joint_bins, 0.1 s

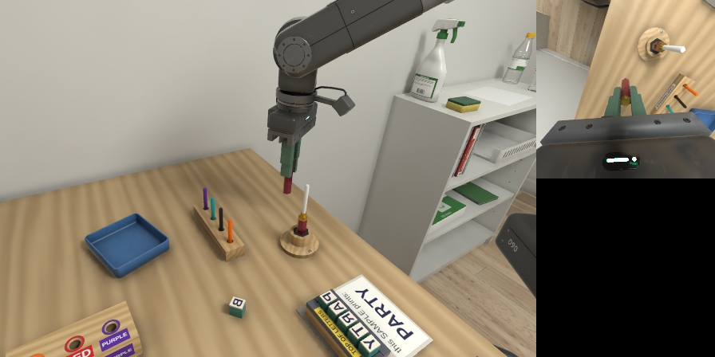R joints 5 47 76 0 58 17, 608 -117 113, 0 0 -100, 38 93 0, 15. Torso joints 442. Camera 615 427 414, 5 -85 -52, -99 -9 6

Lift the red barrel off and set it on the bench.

128 131 129 128 123 135 22 128
